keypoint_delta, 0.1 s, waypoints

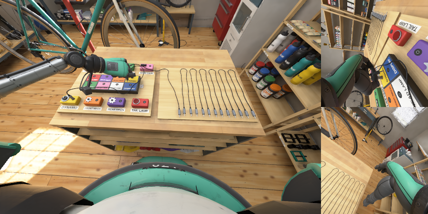R 327 42 436, 0 100 0, 5 0 100, 96, tips 15 -12 123, 21 106 124, 4 106 125, -13 107 122, -28 104 102. L -165 383 410, 10 82 57, -100 8 6, 1, tips 18 -35 106, 19 -56 108, 6 -45 62, -10 -43 56, -22 -41 51. Base. Head 3 53. Camera 473, 0 86 51, 100 1 0

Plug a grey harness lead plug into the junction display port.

R500500500499500500500500500 L501502500494502499503502499t500494497i501506497m500501501r500500500l501500501 B500501500 E503496
